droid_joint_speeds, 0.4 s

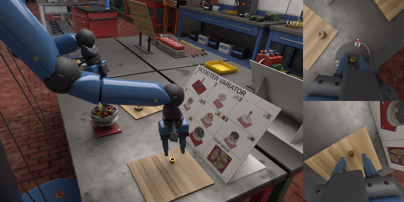R joints 4 24 58 0 -76 -87, 598 -247 64, 12 0 -99, 99 -11 12, 49. L joints -27 -13 121 4 -89 -11, 379 44 170, 26 -21 -94, -63 -77 0, 31. Torso joints 815. Base. Camera 355 -810 599, 23 84 -49, 97 -24 4

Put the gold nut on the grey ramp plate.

[0.00, 0.00, 0.01, 0.00, 0.00, 0.00, 0.48, -0.11, -0.03, -0.10, -0.01, 0.15, 0.02, 0.75, 0.000, 0.000, 0.000, 0.000]
